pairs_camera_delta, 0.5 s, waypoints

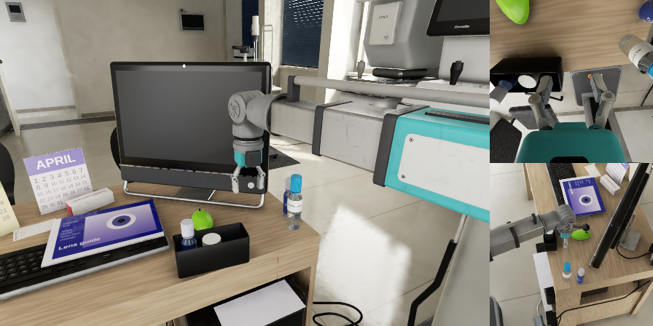R 8 59 701, 0 93 37, 94 -12 30, 50. Camera 465, -1 -93 -38

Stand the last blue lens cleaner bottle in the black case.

position x=+120 y=-33 z=+97 rotation rx=+0.2 ry=+0.1 rz=-0.3
